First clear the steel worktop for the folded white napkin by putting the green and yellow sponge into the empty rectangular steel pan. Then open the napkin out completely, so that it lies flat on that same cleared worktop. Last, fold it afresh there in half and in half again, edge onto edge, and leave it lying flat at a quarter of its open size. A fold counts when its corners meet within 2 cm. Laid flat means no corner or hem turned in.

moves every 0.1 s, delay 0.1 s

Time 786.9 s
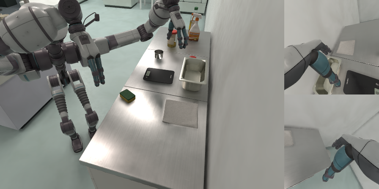C541 R449607414501600499547499412119t521486652i530630654m506630655e334588395 L550620516500600500454500589119t521514652i530370654m506370654e505645611

hold
L493505496500504500500t500497501i500503501m500504500
L481512489500509500500t500493501i500507501m500507500
L472518484500514500500t500490501i500510501m500510500
L467521481500517500500t500495501i500504501m500502500
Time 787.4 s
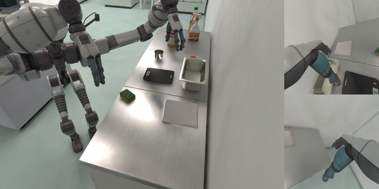C541 R449607414500600499547499412119t521486652i530630654m506630655e334588395 L545623513500600500462500592112t522508653i530376655m506375654e504646612

L465523480500518501500t500484502i500510501m500506500
L464524479500519501500t500498500i500501500m500502500e495501507
L464524479499519501500m500504500
L464524480499518501500t500499500i500499500m500503500
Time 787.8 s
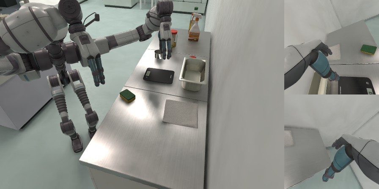C541 R449607414500600499547499412119t521486652i530630654m506630655e334588395 L530633504501600501488499599096t522498654i530383656m506381654e502647615

L464524480500518501500t500483501i500510501m500507500
L464524479500519501500t500502499i500500499m500499500
L464523478499519501500m500498500
L464523479499518501500
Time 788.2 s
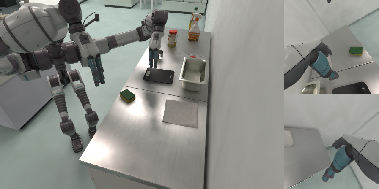C541 R449607414500600499547499412119t521486652i530630654m506630655e334588395 L514644495501600501516499599089t522494654i530386655m506384655e502648614

L464524480500518501500
L464524479500519501500e506494489
L465524479500519501500
L464524479500518501500
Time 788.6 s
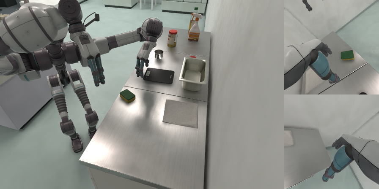C541 R449607414500600499547499412119t521486652i530630654m506630655e334588395 L499654486501600500542499591100t521502653i530381654m506382654e505647611

L464523479499518501500
L465523479499518501500
L467522481500517500500
L470520483500516500500
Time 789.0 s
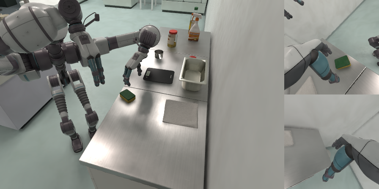C541 R449607414500600499547499412119t521486652i530630654m506630655e334588395 L484664478500600500565500576100t521502653i530381654m506382654e510645602

L479514488500511501500
L491506495
hold
hold
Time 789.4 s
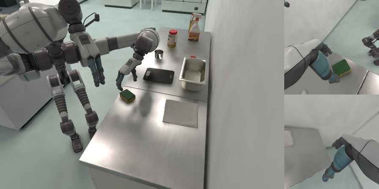C541 R449607413500600499547499412119t521486652i530630654m506630655e334588395 L476669474500600500574500567100t521502653i530381654m506382654e513645595

L500502500t500498500i500501500
L498514500500501500500t500494500i500505500m500504500
L497527502t500491500i500508500m500507500
L497536503t500489500i500510500m500510500
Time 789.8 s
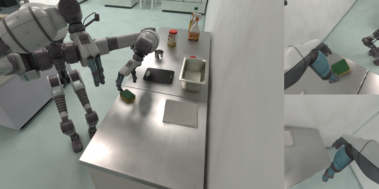C541 R449607414501600499547499412119t521486652i530630654m506630655e334588395 L476673474500600500574500567094t522499653i530384654m506384654e513645596

L497539503t500489500i500511500m500511500
L498534501t500489500i500511500m500511500
L499525500t500489500i500511500m500511500
L500513500t500489500i500511500m500511500
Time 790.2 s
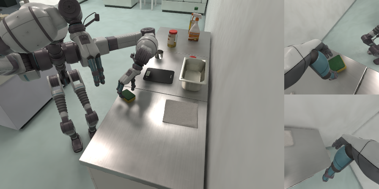C541 R449607414501600499547499412119t521486652i530630654m506630655e334588395 L475688475500600500574500567067t522485653i530398654m506397654e511647599

Lt500491500i500511500m500511500
L500501500t500492500i500505500m500505500
Lt500498500i500505500m500505500
L501501500t500498500m500504500
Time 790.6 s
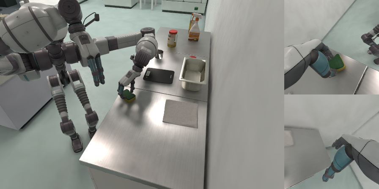C541 R449607414501600499547499412119t521486652i530630654m506630655e334588395 L474690475500600500574500567049t521477653i530407655m506407655e511647600

Lt500497500
Lm500501500
Lt500492499i500505499m500502499
Lm500503499
Lt500493499
Lm500503499
Li500504500
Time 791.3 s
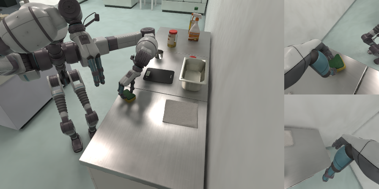C541 R449607414501600499547499412119t521486652i530630654m506630655e334588395 L475690475500600500574500567041t521473653i530411654m506410654e511647600

Lt500495500m500503500
hold
Li500504500m500503500
Lm500504500
Lt500497500i500503500
Lt500498500
L502499501
L509487504
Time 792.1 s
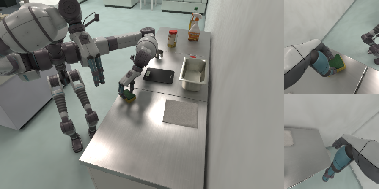C541 R449607414501600499547499412119t521486652i530630654m506630655e334588395 L475690475500600500574500567039t521472654i530413655m506412655e511647600

L519474507i500502500
L527464510
L532461512
L537465514500497500500
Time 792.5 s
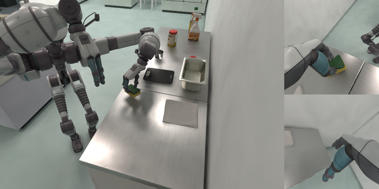C541 R449607414501600499547499412119t521486652i530630654m506630655e334588395 L484678478500600500574500567039t521472654i530413655m506413655e510647602

L542470516501494500500t500498500
L546475518501492500500
L548478518501492499500
L548480519500492499500
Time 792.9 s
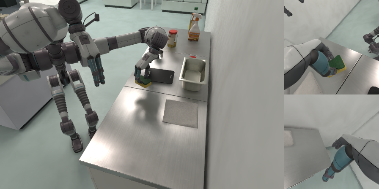C541 R449607414501600499547499412119t521486652i530630654m506630655e334588395 L502665485499600500568501573040t521473654i530414655m506413655e508648605

L548480518500492499500
L548480519501491499500
L549481519501491499500
L550485519501492500500
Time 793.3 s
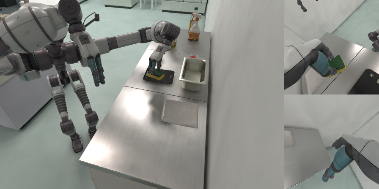C541 R449607414501600499547499412119t521486652i530630654m506630655e334588395 L523657493500600500559501581040t521474654i530414655m506413655e507649607

L551490519501493499500
L551496519501492499500e501497497
L551500519500492499500e501497497
L552503520500493499500e502497495
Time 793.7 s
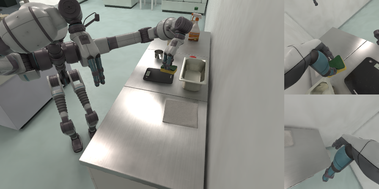C541 R449607414501600499547499412119t521486652i530630654m506630655e334587395 L544653501499600500549501587040t521474654i530414655m506413655e507648606

L552504520501493499500e504497492
L552504519501493499500e505496490
L552504519501493498500e506496488
L552503520501493498500e507495486
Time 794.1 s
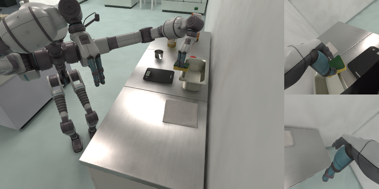C541 R449607414501600499547499412119t521486652i530630654m506630655e333587395 L566655510499600500540501592040t521474654i530414655m506413655e509647603

L551503519501493499500
L545503517501493499500
L537503514501494498500
L522502508
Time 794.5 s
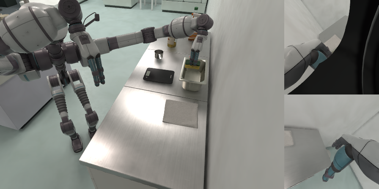C541 R449607414501600499547499412119t521486652i530630654m506630655e333588395 L587656518499600500531501595040t521474654i530414655m506413655e512644597

L508501502
hold
hold
L499514500
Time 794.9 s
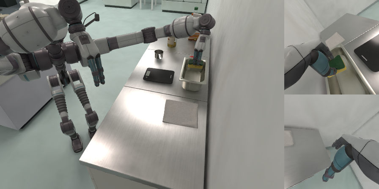C541 R449607414501600499547499412119t521486652i530630654m506630655e334588395 L590656519500600500529500596040t521474654i530414655m506413655e514643594

L498530501
L498542501
L499546500
L499546501
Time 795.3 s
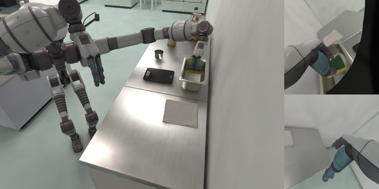C541 R449607414501600499547499412119t521486652i530630654m506630655e334588395 L590670519500600501529499596040t521474654i530414655m506413655e512646598

Re499500500 L499542500e494503511
L500534500
L500527500
L500514500
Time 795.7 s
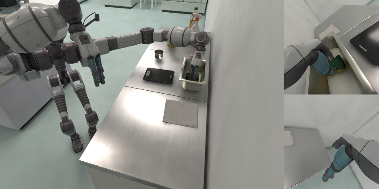C541 R449607414501600499547499412119t521486652i530630654m506630655e333588395 L590686519500600501529499596040t521474654i530414655m506413655e510648603

hold
hold
hold
Lt500501499i500497500m500497500
Lt500510500i500488500m500488500
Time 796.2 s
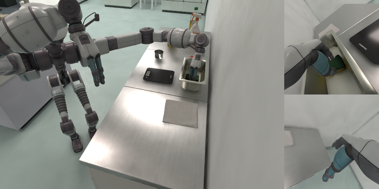C541 R449607414501600499547499412119t521486652i530630654m506630655e333588395 L590688519500600500529500596040t521474654i530414655m506413655e509648603

Lt500515500i500483500m500483500
Lt501513499i500484499m500485499
Lt501510499i500491499m500492499
L500500500t500503500i500497500
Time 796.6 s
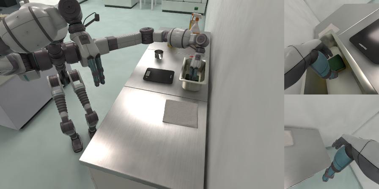C541 R449607414501600499547499412119t521486652i530630654m506630655e333588395 L590688519500600500529500596072t521488653i530396655m506395654e509648603

hold
hold
Lt500499500
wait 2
L500497500
L500484500
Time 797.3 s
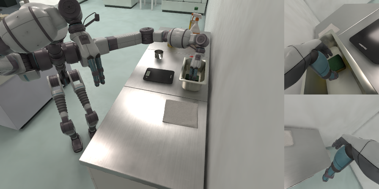C541 R449607414501600499547499412119t521486652i530630654m506630655e333588395 L590688519500600500529500596075t521490654i530394655m506394654e509648603

L500468500
L500456500
L499450498
L497449494
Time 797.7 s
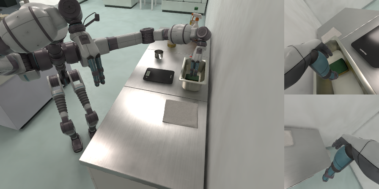C541 R449607414500600499547499412119t521486652i530630654m506630655e333588395 L590673519501600500529500596075t521490654i530394655m506394654e510647601

L492452488
L484465476500498501500
L477478465500497501500
L473489458500497500500
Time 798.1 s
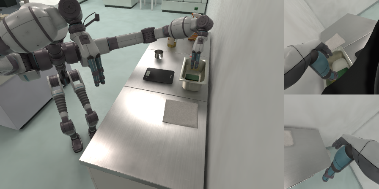C541 R449607414500600499547499412119t521486652i530630654m506630655e334587395 L585656512500600500527500596075t521490654i530394655m506394654e513644596

L471495455500497500500
L471498456500497500500
L471500456499497500500
L472505455499497501500
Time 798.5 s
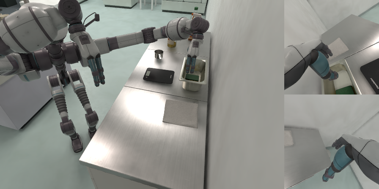C541 R449607414500600499547499412119t521486652i530630654m506630655e334588395 L572653493501600501523499597075t521490654i530394655m506394654e514643594

L474511455499497501500
L476518456
L479523457499498500500
Re501500500 L480527458499497500500e505503487
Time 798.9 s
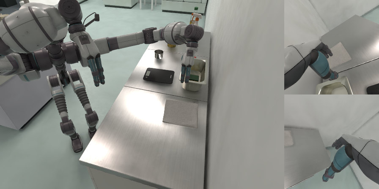C541 R449607414500600499547499412119t521486652i530630654m506630655e334587395 L561658474500600501519499598075t521490654i530394655m506394654e515642590

L480528459
L479532456499497500500
L479530455
L481526459499498500500
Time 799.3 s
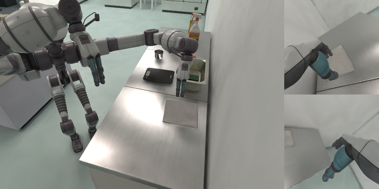C541 R449607414500600499547499412119t521486652i530630654m506630655e334588395 L553670456500600501515499599075t521490654i530394655m506394654e518643583

L481526462499498500500
L485522469499498500500
L489516476
L494509487
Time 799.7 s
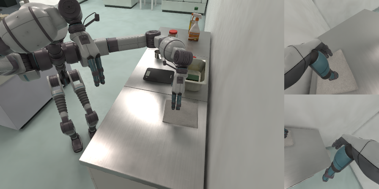C541 R449607414501600499547499412119t521486652i530630654m506630655e334588395 L545680441500600501512499599075t521490654i530394655m506394654e520642574

hold
hold
hold
hold
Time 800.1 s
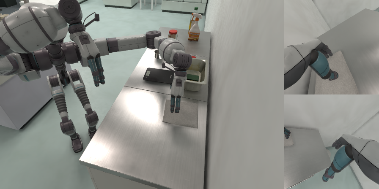C541 R449607414501600499547499412119t521486652i530630654m506630655e333588395 L544681439500600500512500599075t521490654i530394655m506394654e521642572

L497511497t500501500i500499500m500499501
L493521495
L493521495e500506499
L497516497e500506500
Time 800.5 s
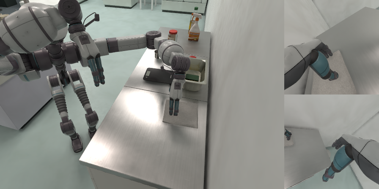C541 R449607414501600499547499412119t521486652i530630654m506630655e334588395 L542687438500600500512500599076t521490654i530394655m506393655e521643572

L499512499
L499510500
L499510500
L500509500e500497502
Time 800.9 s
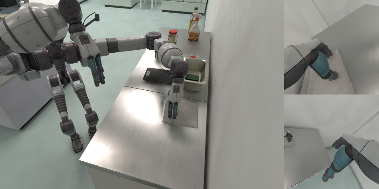C541 R449607414501600499547499412119t521486652i530630654m506630655e334588395 L542692437500600500512500599076t521490654i530394655m506393655e521645572

hold
L500501500
hold
hold
L500502500
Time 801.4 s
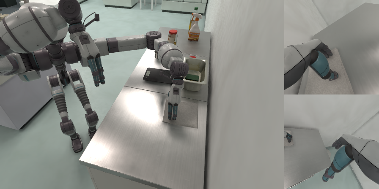C541 R449607414501600499547499412119t521486652i530630654m506630655e334588395 L542694437500600500512500599076t521490654i530394655m506393655e521644572

L500503500
L500503500
hold
hold
L500503500
